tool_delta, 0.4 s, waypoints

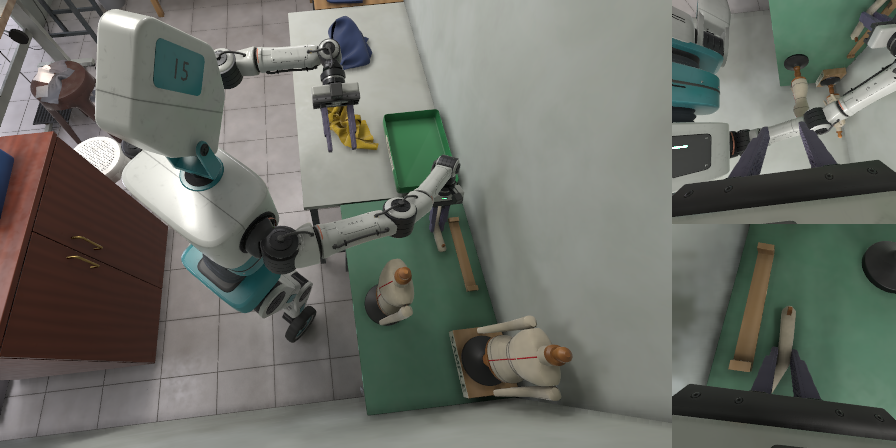R 339 1132 473, 5 91 -42, -99 0 -11, 23. L 0 772 568, 12 38 -92, 99 3 15, 55. Base. Camera 1950, -2 92 40, 100 2 0

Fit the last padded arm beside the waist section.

R524509423500500500477 L500500501501500500500 B500500500
